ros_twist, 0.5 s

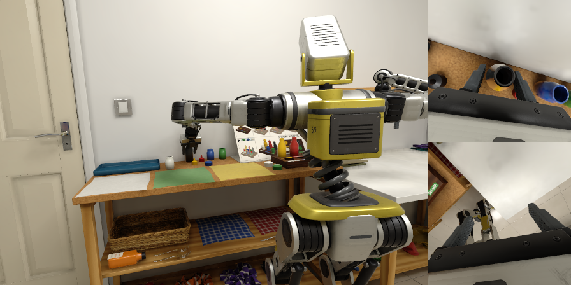R 260 -360 192, 0 0 -100, -26 -97 0, 110. L 593 496 57, 55 16 -82, 29 -96 0, 55. Base. Camera -730 395 301, 99 -3 -15, -4 -100 -4

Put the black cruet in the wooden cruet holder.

right_twist: {linear: {x: 0.000, y: 0.000, z: 0.000}, angular: {x: 0.00, y: 0.00, z: 0.00}}
right_gripper: {position: 0.110}
left_twist: {linear: {x: 0.000, y: 0.000, z: 0.000}, angular: {x: 0.00, y: 0.00, z: 0.00}}
left_gripper: {position: 0.036}
cmd_vel: {linear: {x: 0.000, y: 0.000}, angular: {z: 0.000}}
